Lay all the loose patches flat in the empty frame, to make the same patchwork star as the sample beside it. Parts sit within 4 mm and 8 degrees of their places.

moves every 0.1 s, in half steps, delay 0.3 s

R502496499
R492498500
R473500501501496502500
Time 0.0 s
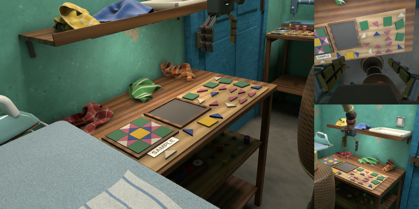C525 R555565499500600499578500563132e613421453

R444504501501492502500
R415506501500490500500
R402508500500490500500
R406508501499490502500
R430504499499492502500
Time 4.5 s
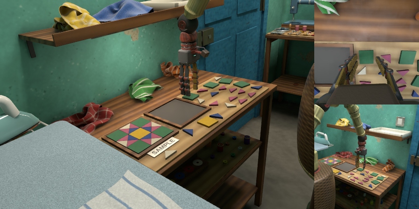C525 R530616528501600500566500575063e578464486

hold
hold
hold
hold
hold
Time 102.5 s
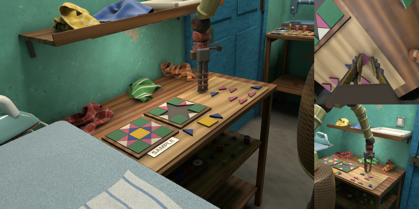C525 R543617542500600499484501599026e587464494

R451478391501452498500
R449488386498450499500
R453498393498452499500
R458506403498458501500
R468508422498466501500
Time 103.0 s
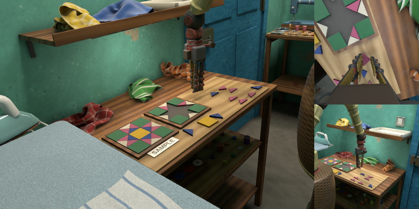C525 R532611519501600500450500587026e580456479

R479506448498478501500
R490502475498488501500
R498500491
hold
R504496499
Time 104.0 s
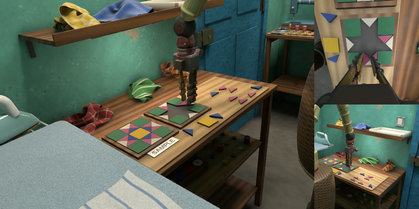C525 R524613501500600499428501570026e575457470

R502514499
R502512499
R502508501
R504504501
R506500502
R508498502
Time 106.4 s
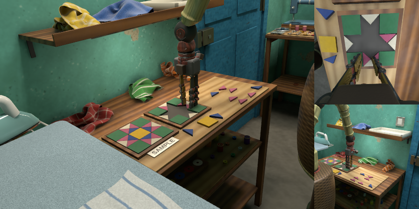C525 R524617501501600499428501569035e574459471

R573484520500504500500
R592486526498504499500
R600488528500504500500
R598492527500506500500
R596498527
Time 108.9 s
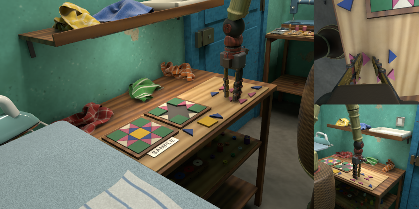C525 R571620514500600499433501574035e596453485

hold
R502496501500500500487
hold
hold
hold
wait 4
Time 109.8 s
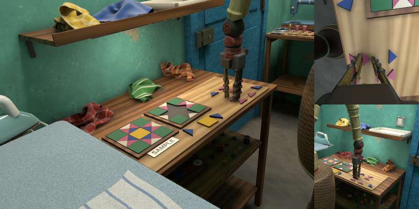C525 R571620514501600499433501574027e596453485

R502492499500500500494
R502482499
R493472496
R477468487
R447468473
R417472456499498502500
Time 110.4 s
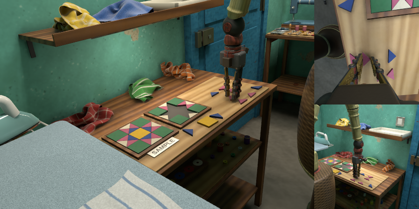C525 R570617514501600499433501574027e597450483

R397478446499496502500
R391484443499496502500
R391488443498496501500
R393492445498496501500
R393498445499496502500
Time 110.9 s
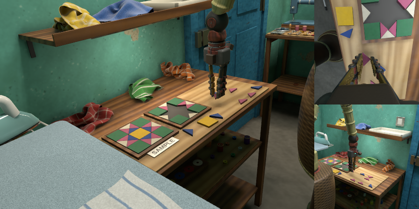C525 R547610503501600500432500573026e587449472

R393504443499496502500
R399506447
R408508451499496502500
R427508463
R455504475
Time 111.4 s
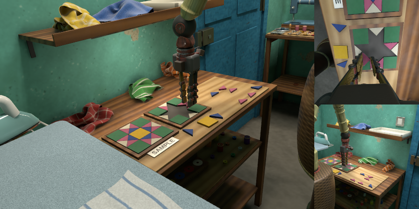C525 R518611488502600500429501571026e572455462

R477500487
hold
hold
hold
hold
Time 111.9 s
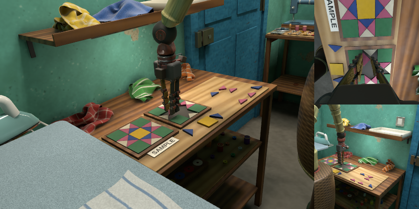C525 R505613482501600500428501570026e565460458

hold
R502504501
R502512501
R502514499
R502512499
R502508499499500502500
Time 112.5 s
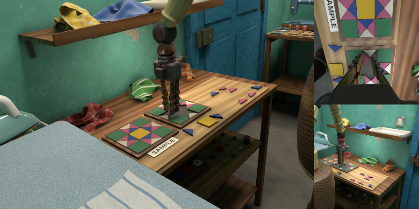C525 R505614482501600500428501570026e565461459

R502504499
R502500499
R503498497
hold
hold
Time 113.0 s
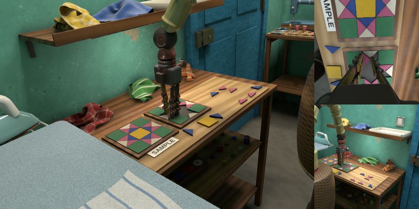C525 R505617482500600500428500570026e564463459

R502496499
hold
hold
R502496501500500500510
R502496501500500500509
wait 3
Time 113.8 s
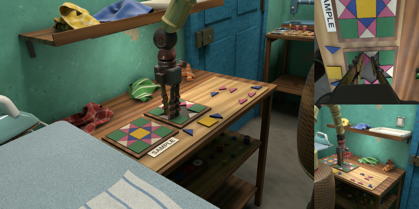C525 R505617482500600500428501570026e564463459

hold
R502496499
R502486499
R506476500
R519476505
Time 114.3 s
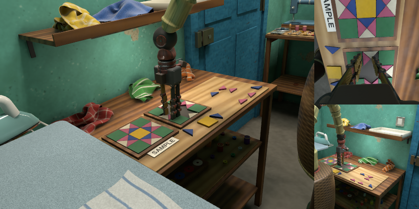C525 R505617482500600500428501570035e564463459

R540484513
R570486524
R597486531
R606486536500502500500
R606488536
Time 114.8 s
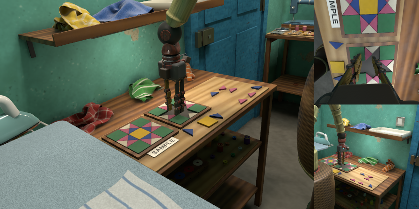C525 R514613484500600500428500570035e569457460

R606490536
R606494536501502498500
R606496536
R606500536
R606504536
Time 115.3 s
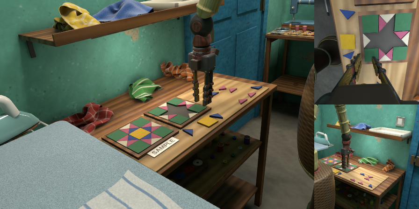C525 R542611494499600499429500571035e584449467

R604508535501502498500
R597508533
R586506528
R563504520
R537502515
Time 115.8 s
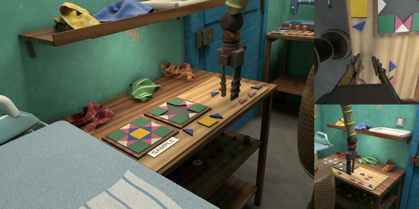C525 R570613503499600499430500572035e598446476

R517502505
hold
hold
R502496501
hold
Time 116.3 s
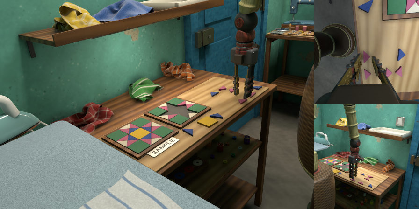C525 R579614506500600499430501572035e602446479

hold
hold
R502506499500502500500
R502516499
R502522501500502500500
R501520502
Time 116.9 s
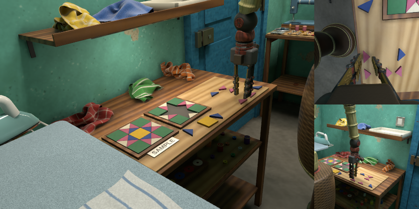C525 R579614506500600499430501572035e602446479

R502514501
R502506499
R502500499
hold
hold
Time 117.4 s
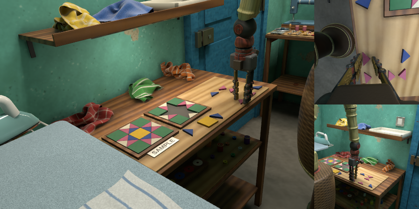C525 R579620506501600499431501573035e600450482

hold
hold
R502498501500500500487
hold
hold
R502496499
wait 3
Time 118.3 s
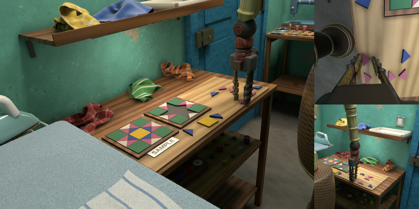C525 R579620506501600499431501572029e600450482

hold
R502492501499500502494
R502482501
R493472496500492500500
R476466489500476500500
R446468479500452500500
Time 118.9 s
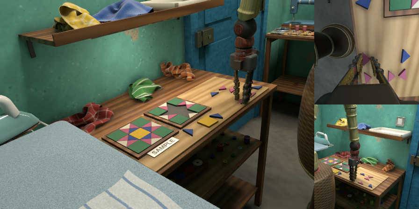C525 R579618506500600499431501572026e600449481

R414472468500426500500
R393478460500410500500
R390486457500406500500
R391494457498404501500
R391498459497404503500
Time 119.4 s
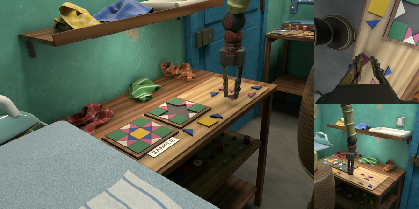C525 R561611500501600500404501528026e593446472

R397502461498410501500
R404506463499418502500
R425508471499434504500
R453506481499456504500
R477500492499476502500
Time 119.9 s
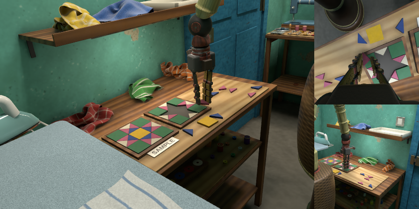C525 R532612489502600500417502445026e578452463

R495498496
hold
R502498501
hold
hold
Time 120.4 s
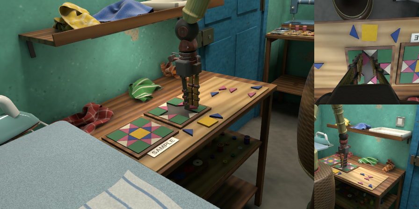C525 R525613487501600500431500428026e574454462

hold
R502502499
R502510501
R502514501
R502512501
R504508499
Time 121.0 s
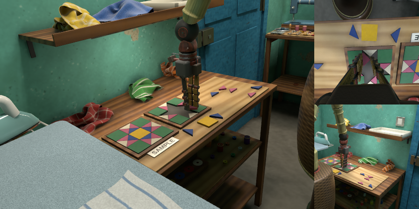C525 R525614487501600500430501428026e574455462

R504506499
hold
R504498501
hold
hold
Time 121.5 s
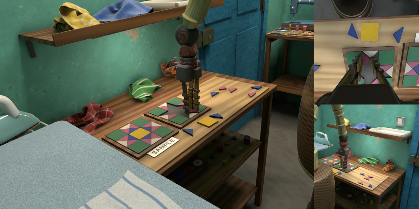C525 R525617487501600500430500428026e572457463

R504496499
hold
hold
Re489500509
hold
hold
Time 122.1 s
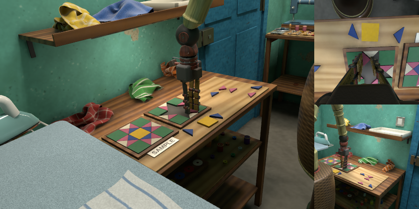C525 R525617487501600500430500428026e573457463

R502498501500500500510
R502496501500500500508
hold
hold
hold
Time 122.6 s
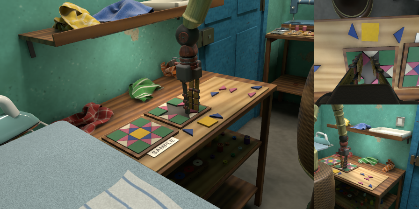C525 R525617487501600500430501428026e572457463

hold
hold
R504486499
R506476502499502502500
R517468513499512502500
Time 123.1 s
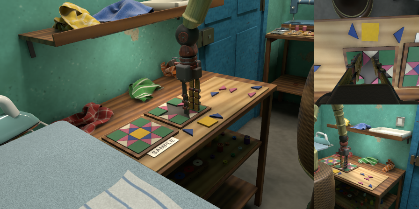C525 R525617487501600500430501428034e572457463

R535464531500526500500
R561466558500550500500
R582470579500568500500
R594478586500576500500
R594486586501576498500
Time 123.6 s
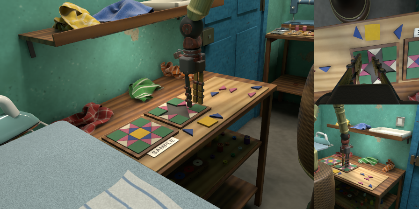C525 R532610494500600500417500445034e580451466

R594494586501576498500
R594498586501578498500
R594502588501578498500
R592504588501576498500
R586508580501570498500
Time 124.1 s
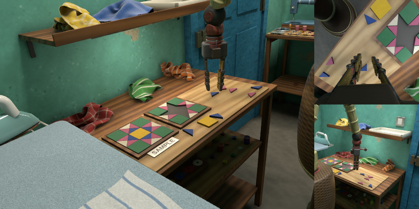C525 R557607517500600499401500513034e595447480

R574510568502562499500
R555508549502544499500
R533504530501526498500
R515500513501512498500
R506498502502504499500
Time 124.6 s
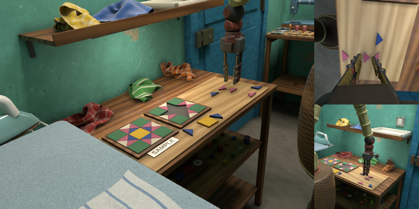C525 R578610537499600499426500567034e606449492

hold
R501498498
hold
hold
hold
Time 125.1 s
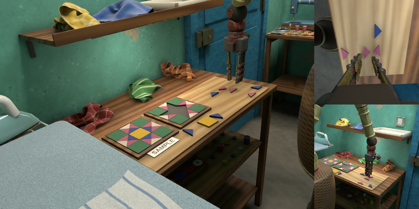C525 R580610538500600499430500571034e607450492

hold
hold
hold
R501496498
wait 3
R494506492
R487514488
R487520488
R492522492
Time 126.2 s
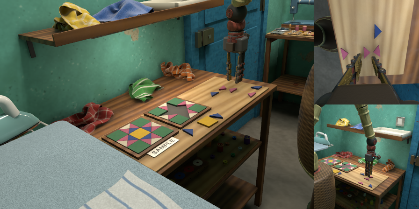C525 R579610538500600500429500571034e606450492

R497524495
R501524498
R502520501
R502512501
R502504499
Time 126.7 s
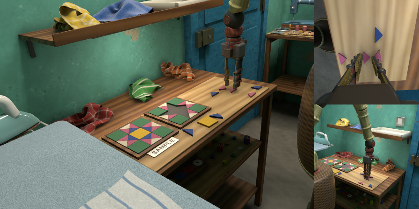C525 R577617536500600499429501571034e603455495

hold
hold
hold
hold
hold
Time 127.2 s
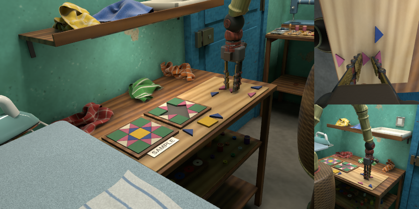C525 R576619536500600500429500571034e603456495

hold
hold
hold
R503504497
R503508497
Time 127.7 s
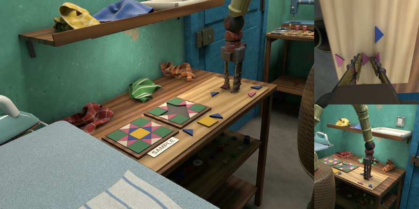C525 R576619536500600500429500571034e603457495

R505508495498500499500
hold
hold
hold
R505502495
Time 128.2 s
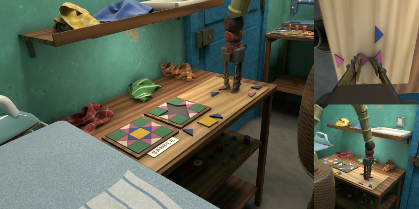C525 R576620537500600500429500571034e602457496

R505500495
hold
hold
hold
R506498493
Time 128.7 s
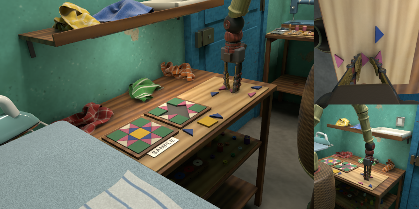C525 R577620536500600500429500571034e602457496

R508496492
R509496490
R508496492
R506498493
hold
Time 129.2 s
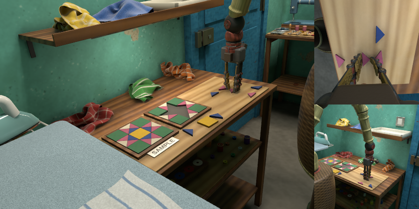C525 R577620536500600499429500571034e603457495

hold
hold
hold
hold
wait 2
R503502497
